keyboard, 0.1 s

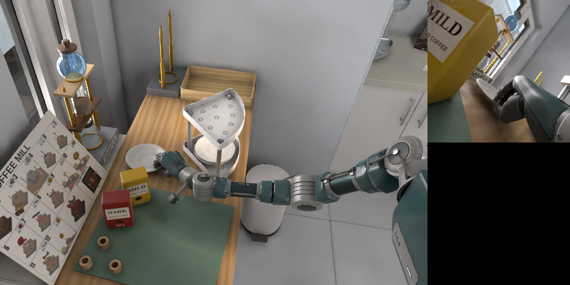R -148 971 891, -50 71 49, -51 -70 50, 0, tips 16 38 123, 21 51 124, 4 52 123, -13 52 122, -28 52 110. Base. Camera 993, 4 69 73, 100 -5 0

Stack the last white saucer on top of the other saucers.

> d1 r11 s1 little 0 -1 0
